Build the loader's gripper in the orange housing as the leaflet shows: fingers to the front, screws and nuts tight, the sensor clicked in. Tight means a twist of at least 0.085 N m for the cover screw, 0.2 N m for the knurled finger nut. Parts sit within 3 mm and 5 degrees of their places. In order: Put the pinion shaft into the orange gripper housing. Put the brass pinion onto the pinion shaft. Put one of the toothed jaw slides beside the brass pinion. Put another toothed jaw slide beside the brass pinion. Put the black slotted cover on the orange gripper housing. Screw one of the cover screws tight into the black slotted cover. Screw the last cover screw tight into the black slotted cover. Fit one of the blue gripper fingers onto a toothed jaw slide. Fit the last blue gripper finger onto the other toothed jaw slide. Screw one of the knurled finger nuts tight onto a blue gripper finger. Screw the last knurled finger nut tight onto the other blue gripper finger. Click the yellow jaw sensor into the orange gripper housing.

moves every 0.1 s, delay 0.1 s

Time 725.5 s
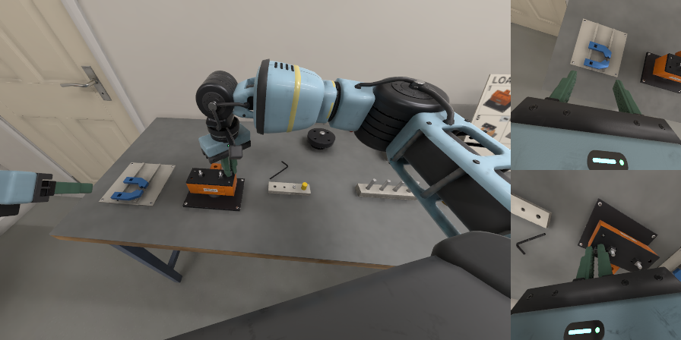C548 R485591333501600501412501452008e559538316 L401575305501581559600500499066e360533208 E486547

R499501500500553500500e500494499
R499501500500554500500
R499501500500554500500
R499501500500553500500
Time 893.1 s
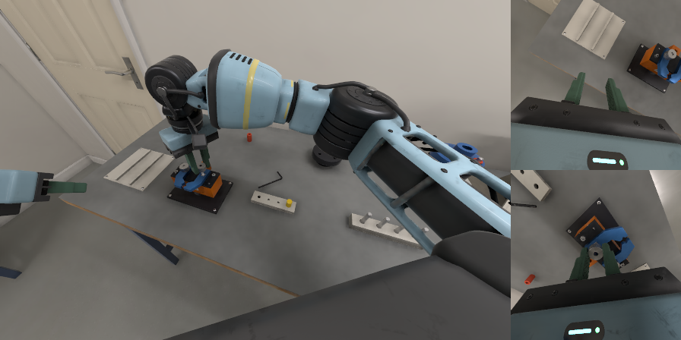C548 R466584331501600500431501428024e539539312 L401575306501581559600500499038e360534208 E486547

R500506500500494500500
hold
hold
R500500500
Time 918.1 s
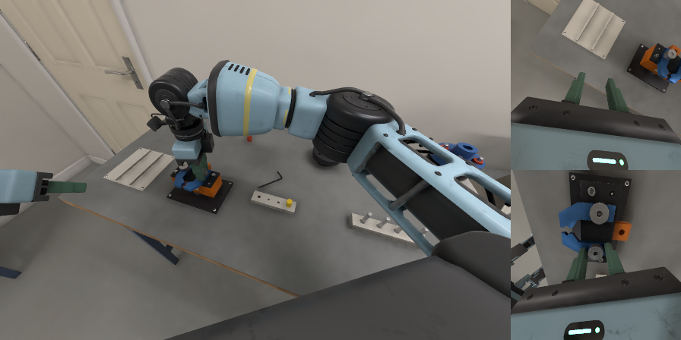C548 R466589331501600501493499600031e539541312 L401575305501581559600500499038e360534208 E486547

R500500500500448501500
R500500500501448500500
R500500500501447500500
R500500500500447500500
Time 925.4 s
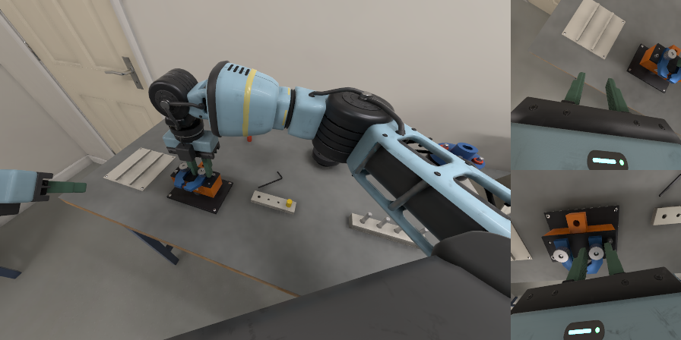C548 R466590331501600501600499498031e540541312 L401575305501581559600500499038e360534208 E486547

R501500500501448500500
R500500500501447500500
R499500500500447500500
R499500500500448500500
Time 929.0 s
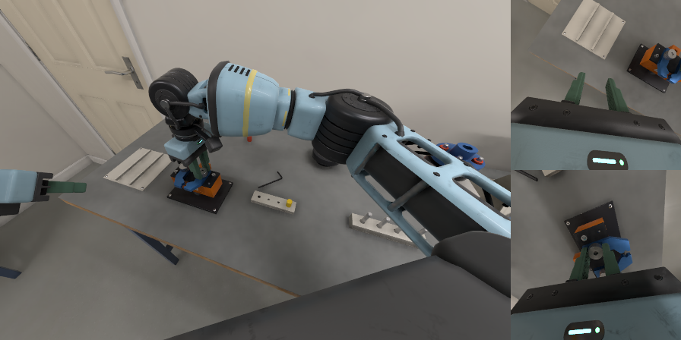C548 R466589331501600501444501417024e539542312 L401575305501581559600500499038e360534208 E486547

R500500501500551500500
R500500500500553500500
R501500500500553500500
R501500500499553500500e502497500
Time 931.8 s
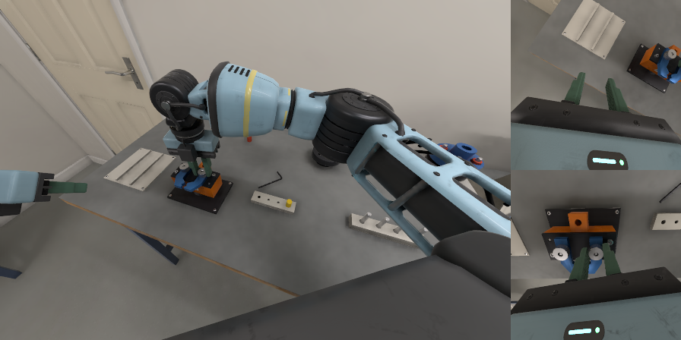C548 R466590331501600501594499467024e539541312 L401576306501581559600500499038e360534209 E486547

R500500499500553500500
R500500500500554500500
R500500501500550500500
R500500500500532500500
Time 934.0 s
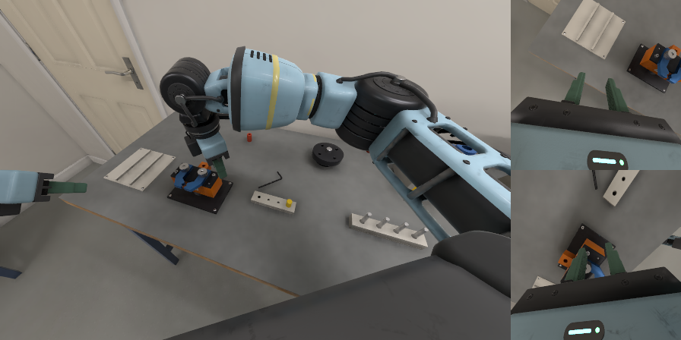C548 R481584328511599507547501412034e549536314 L401576306501581559600500499038e360534208 E486547

R551512490506489489500e533485501
R550513490506489490500
R549514491506489490500
R550517491507489490500
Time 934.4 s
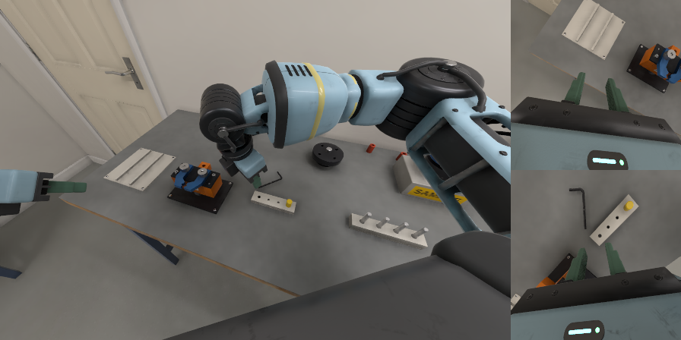C548 R503590324524595519561501421034e564532315 L401575306501581559600500499038e360534209 E486547

R547515491508490491500
R542513492507491493500
R534511493505493494500
R523508496503495496500e514498497
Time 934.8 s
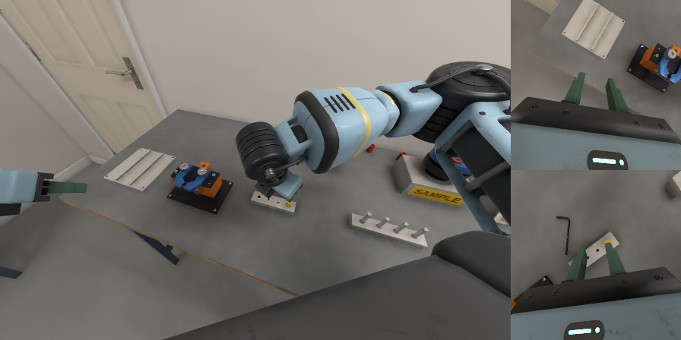C548 R523596319532589534572501431034e580533314 L401575306501581559600500499038e360534208 E486547

R514505497502497497500
R506502499
hold
R500500500500500500500
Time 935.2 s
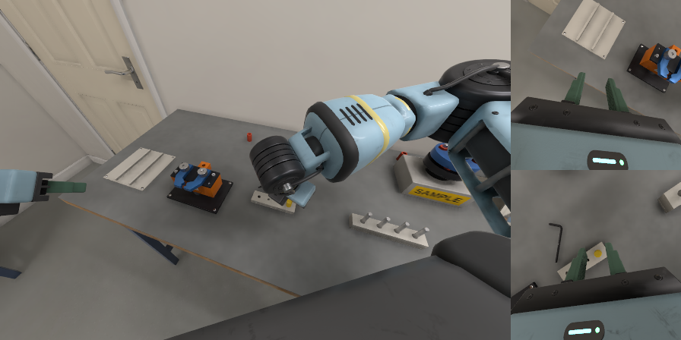C548 R527597319533587537574500433034e582532313 L401575305501581559600500499038e360534208 E486547

hold
R500501500
R499504500
R499509499
R499515499
R499519499501499499500
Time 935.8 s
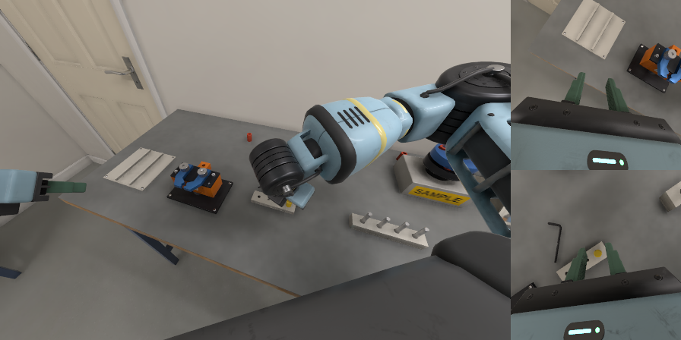C548 R527600318533587537574500433034e581534314 L401575305501581559600500499038e360534208 E486547

R500517500
R500512500500500500500
R500506500
hold
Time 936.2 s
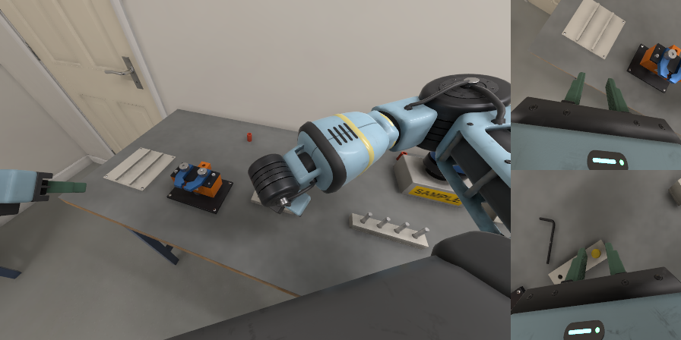C548 R527606318533587537575500433034e580537314 L401575305501581559600500499038e360534208 E486547

hold
hold
R500500500500500500466
hold
hold
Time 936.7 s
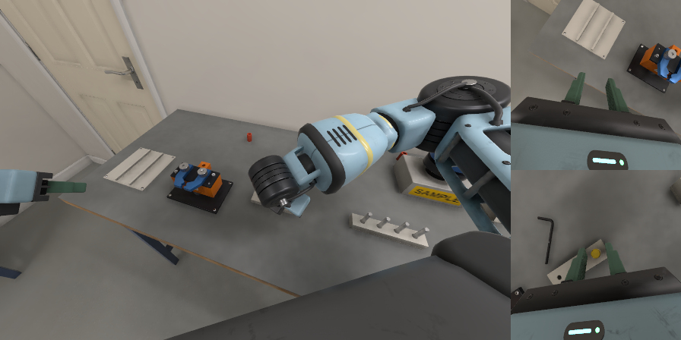C548 R527606318533587537575500433024e580538314 L401575305501581559600500499038e360534208 E486547

hold
hold
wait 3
R500493500
R499487501
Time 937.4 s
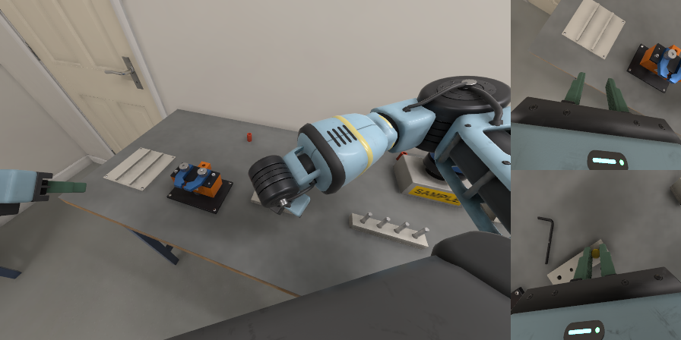C548 R527606318533587537575500433014e580537314 L401575305501581559600500499038e360534208 E486547

R493482503500497500500
R485481506500494500500
R473479512500489500500e482483500
R462477516500485500500e477484501
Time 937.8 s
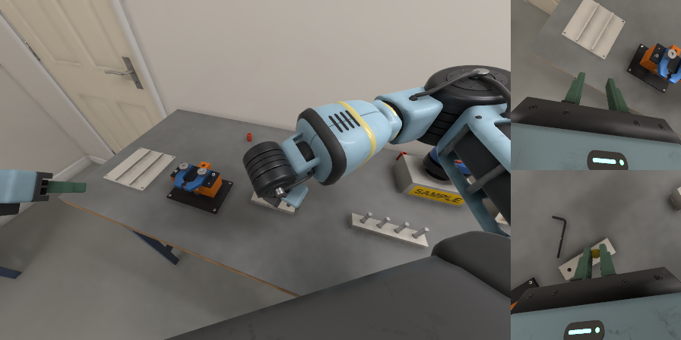C548 R520598321530587540580500440014e577532314 L401575306501581559600500499038e360534208 E486547

R454477519501482500500e472485501
R451479520501480500500
R448479521501479500500
R448483521500478500500
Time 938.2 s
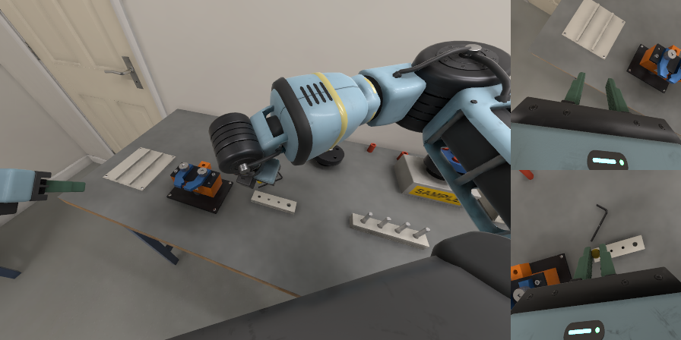C548 R500587330519586547594499465014e564526314 L401575305501581559600500499038e360534208 E486547

R447485521501478500500
R446488521501478500500
R446491520501478501500e469499496
R448495520501479501500
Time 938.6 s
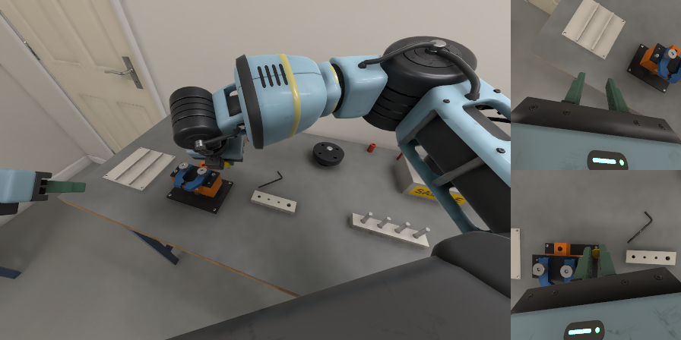C548 R477582339504586551600498496014e551526313 L401575305501581559600500499038e360534208 E486547

R456503517501483501500
R467511513500487501500
R481514508500492501500
R492514503501496500500
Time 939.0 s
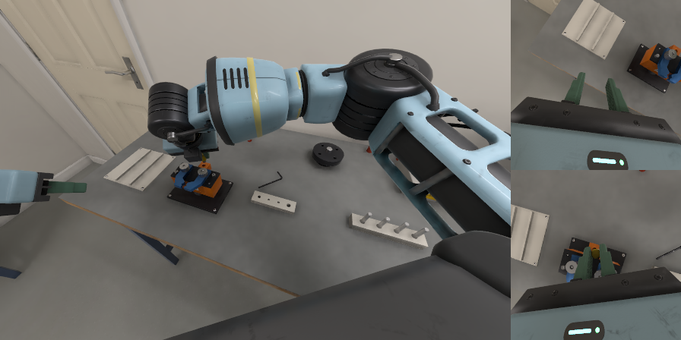C548 R463584344494586550599498515014e543529312 L401575306501581559600500499038e360534208 E486547

R498510500
hold
hold
hold
R501502502499501501500
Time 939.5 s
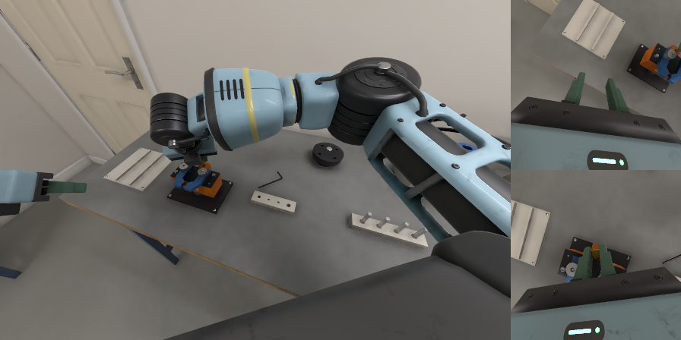C548 R462588345493586551598497517014e542531312 L401575306501581559600500499038e360534208 E486547

R501504503
R500506503
R500507501
R500507500
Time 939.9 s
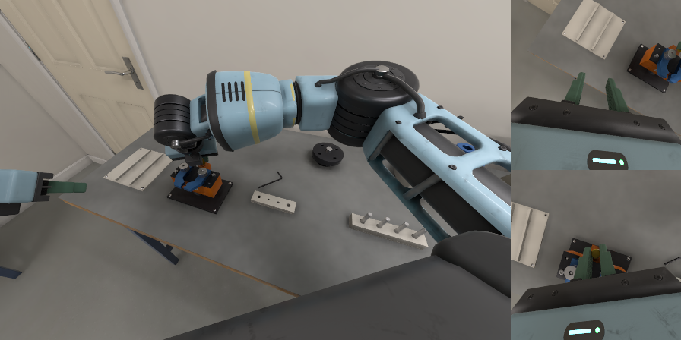C548 R462589346493586550599499517014e542532312 L401575306501581559600500499038e360534208 E486547

R500508500
R500505501
R500501501500500501500
hold
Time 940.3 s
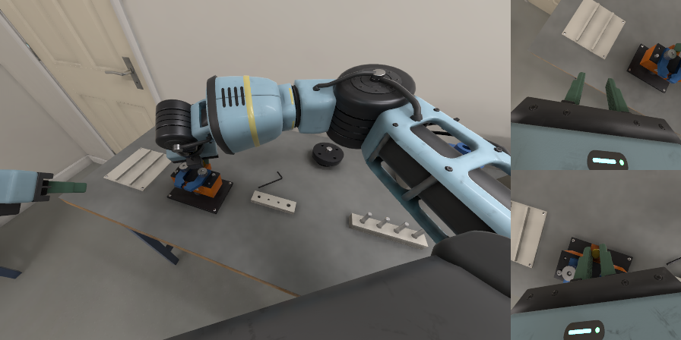C548 R462591345493586550599499517014e542533312 L401575306501581559600500499038e360534208 E486547

hold
R500503501
R500506501
R500508501499500500500
R500510501
R500511501
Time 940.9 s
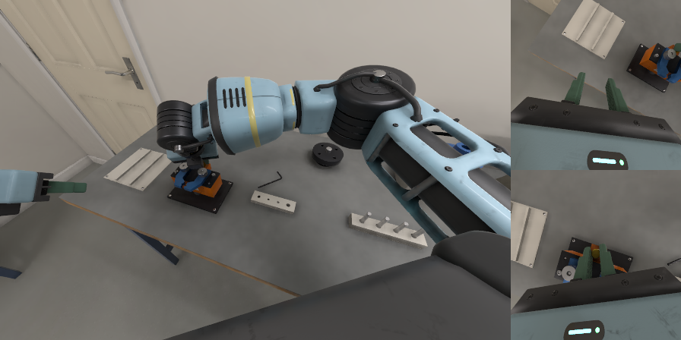C548 R462591346492586551599499517014e542534313 L401575306501581559600500499038e360534209 E486547

R500509501
R500507501
R500504501
R500500501
R500498501
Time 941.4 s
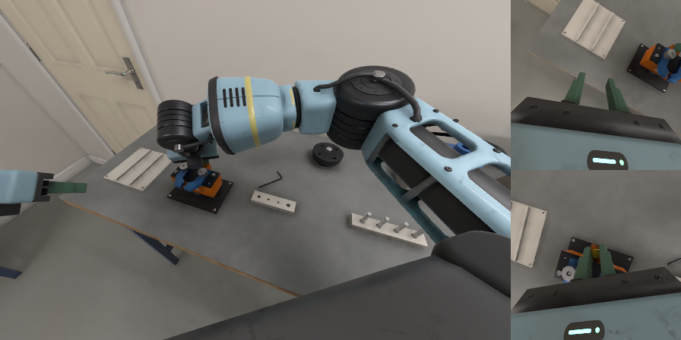C548 R462591345492586550599499517014e542534312 L401575306501581559600500499038e360534209 E486547

R500497501
hold
hold
R500497501500500500514
hold
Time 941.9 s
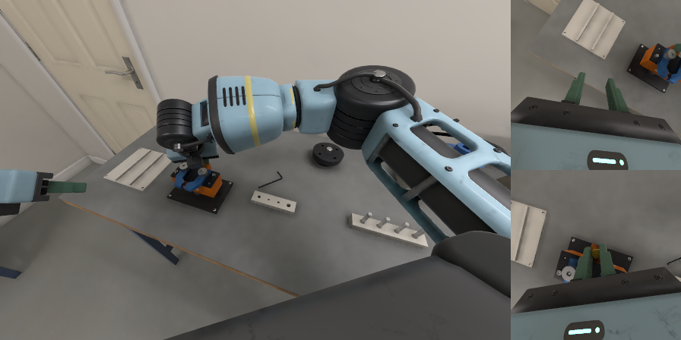C548 R462591346493586550599499517021e542533312 L401575306501581559600500499038e360534208 E486547

hold
hold
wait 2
R500494500
R501488500
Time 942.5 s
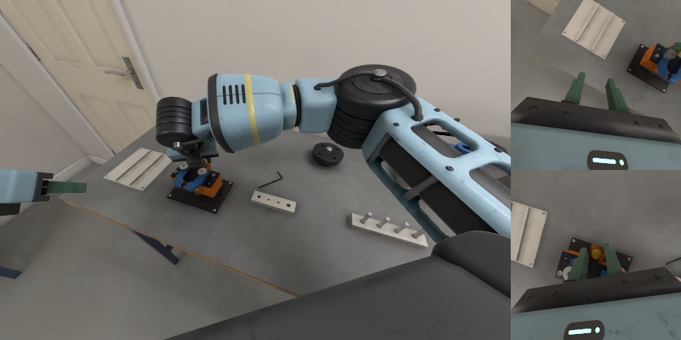C548 R462590346493587550599499517028e542533312 L401575306501581559600500499038e360534208 E486547

R505484500
R512484499501499500500
R524485500501497501500
R537487500501496501500e542487506
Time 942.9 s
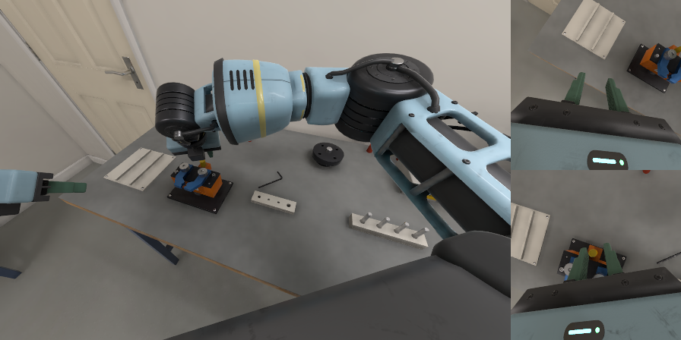C548 R468583345491586550598499519028e549529313 L401575306501581559600500499038e360534208 E486547

R547490500502495500500
R551491499502495500500
R553494499501495500500
R553495499501495501500
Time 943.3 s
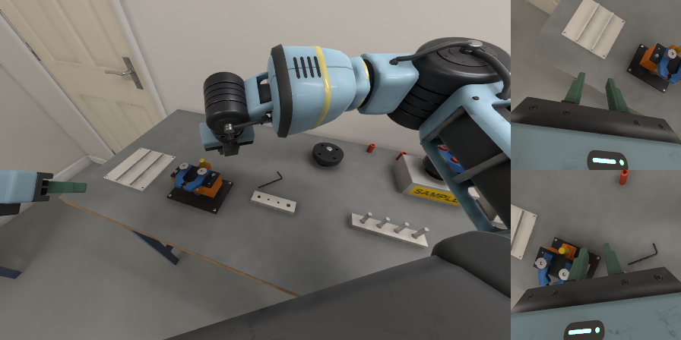C548 R489579345487585552597499526028e572526314 L401575306501581559600500499038e360534208 E486547

R553496499502495501500e559500489
R553496499502495500500e558498484
R553496500501495500500
R553498500501495500500
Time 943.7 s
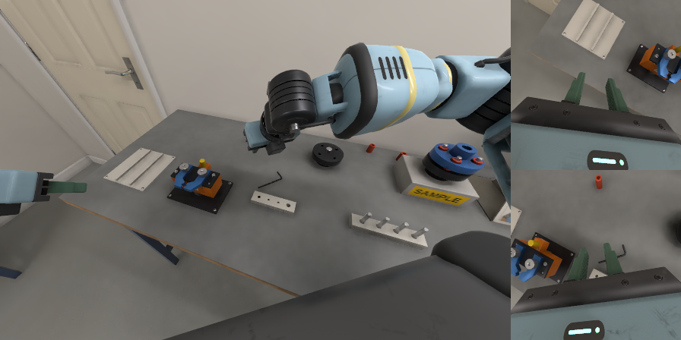C548 R511578344482583552594500533028e598526307 L401575306501581559600500499038e360534208 E486547

R553497499502494501500
R553497499502494501500e553511466
R553498499501495501500e549510462
R552498499501495501500e545512459
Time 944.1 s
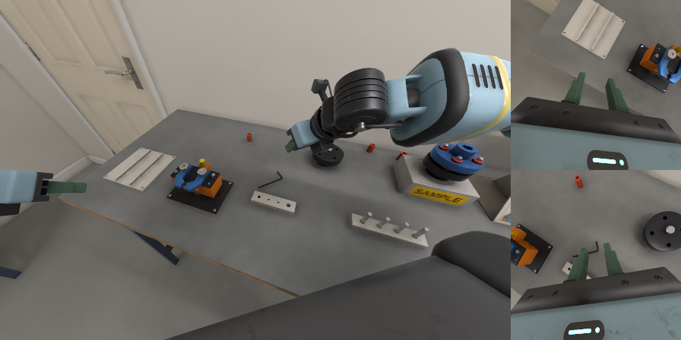C548 R534576343476582552591500541028e621531293 L401575305501581559600500499038e360534208 E486547

R548498500502495500500
R542499500502496500500
R530500500
R518500500500498500500
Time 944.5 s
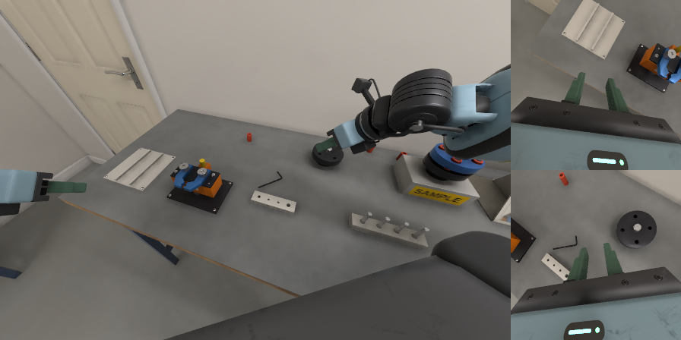C548 R551576343473581553589500546028e633536280 L401575306501581559600500499038e360534208 E486547

R508500500500499500500
R503500500
hold
hold
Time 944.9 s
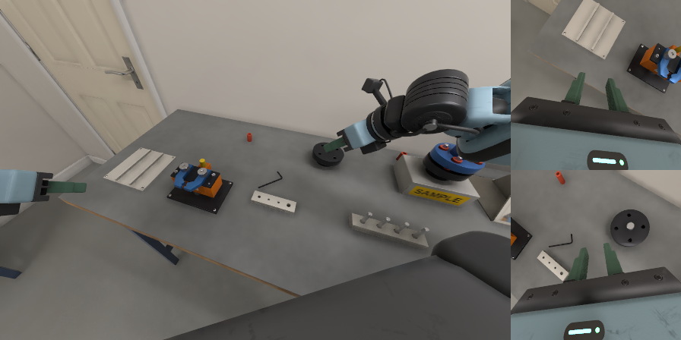C548 R554576343472581552588500547028e636537276 L401575305501581559600500499038e360534208 E486547

hold
hold
hold
hold
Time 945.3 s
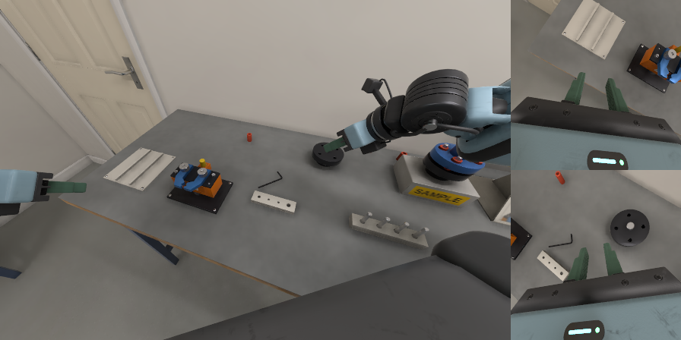C548 R554576343472581552588500547028e636537276 L401575305501581559600500499038e360534208 E486547

hold
hold
hold
hold
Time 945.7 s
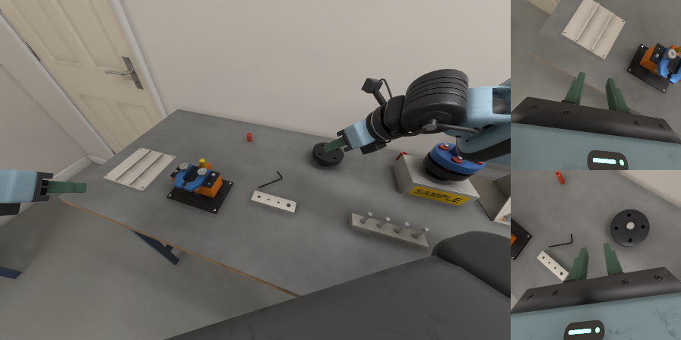C548 R554576343472581552588500547028e636537276 L401575305501581559600500499038e360534208 E486547

done
